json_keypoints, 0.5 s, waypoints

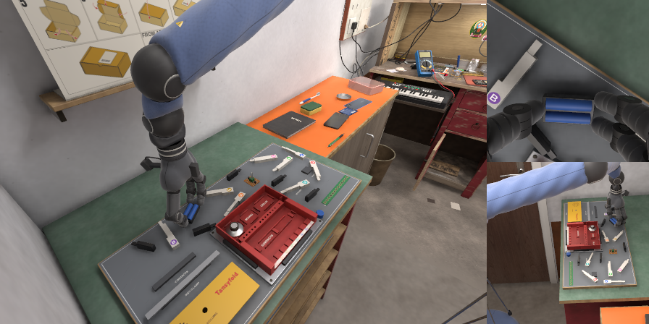R 908 -72 50, -1 0 -100, 6 -100 0, 53, tips 0 -37 177, 15 38 178, -15 38 178. Camera 629 293 524, 25 -75 -60, -96 -29 -4
{"arm": {"points": [908.6, -71.9, 169.9, 905.4, -35.6, 49.9, 909.7, -108.3, 49.9], "thumb": [0.0, -37.4, 176.5], "index": [15.2, 37.9, 177.7], "middle": [-15.2, 37.8, 178.0]}}

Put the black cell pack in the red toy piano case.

{"arm": {"points": [814.8, -110.3, 212.9, 820.9, -81.2, 93.0, 808.0, -137.8, 92.7], "thumb": [0.0, -26.9, 174.5], "index": [15.2, 30.3, 176.2], "middle": [-15.2, 30.6, 176.4]}}
